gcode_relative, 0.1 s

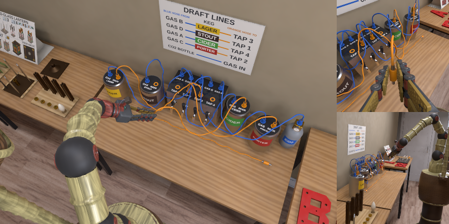R 550 115 1134, 52 -58 -63, -75 -67 0, 17. Base. Camera -8 -294 2242, 46 26 -85, 41 -91 -6

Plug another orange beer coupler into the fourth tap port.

G91 G1 X21.3 Y-18.1 Z10.5 A-3.8 B-3.7 C2.8 S0.0
